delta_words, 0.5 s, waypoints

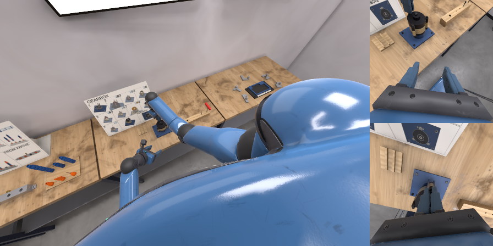R -194 771 493, 0 100 0, 59 0 81, 7. L -187 745 245, 27 76 58, 91 0 -42, 60. Base. Camera 881, 0 86 51, 100 0 0

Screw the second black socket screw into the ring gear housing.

R right 0 tipaway 0 open 15 L down 1 away 1 B500500500
